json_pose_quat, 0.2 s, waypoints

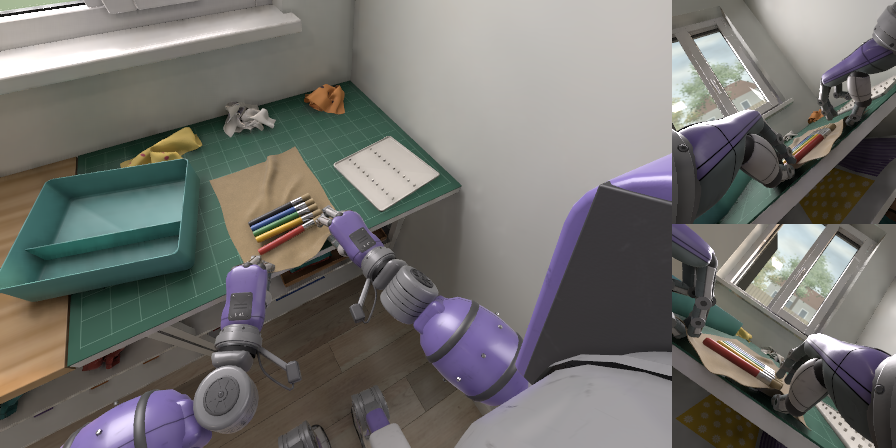R 431 -131 27, 68 14 -72, 71 14 69, 24, tips 15 28 124, 24 67 125, 6 66 125, -10 40 66. L 395 16 30, 66 -24 -71, -67 24 -70, 0, tips 15 -36 124, 24 -46 124, 5 -44 124, -10 -43 56. Base. Head -23 56. Camera 152 -28 499, 51 -22 -83, -40 -92 0
{"right": {"position": [0.431, -0.131, 0.027], "rotation": [0.235, 0.587, 0.719, 0.288], "gripper": 0.024, "thumb": [0.015, 0.028, 0.124], "index": [0.024, 0.067, 0.125], "middle": [0.006, 0.066, 0.125], "ring": [-0.010, 0.040, 0.066]}, "left": {"position": [0.395, 0.016, 0.030], "rotation": [0.219, -0.530, 0.758, -0.311], "gripper": 0.000, "thumb": [0.015, -0.036, 0.124], "index": [0.024, -0.046, 0.124], "middle": [0.005, -0.044, 0.124], "ring": [-0.010, -0.043, 0.056]}, "base": [0.000, 0.000, 0.000], "head": [-0.409, 0.983]}

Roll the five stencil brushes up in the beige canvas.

{"right": {"position": [0.433, -0.138, 0.027], "rotation": [0.236, 0.584, 0.720, 0.291], "thumb": [0.015, 0.027, 0.124], "middle": [0.006, 0.067, 0.125]}, "left": {"thumb": [0.016, -0.050, 0.119], "index": [0.021, -0.040, 0.121], "middle": [0.005, -0.039, 0.121], "ring": [-0.010, -0.043, 0.057]}}
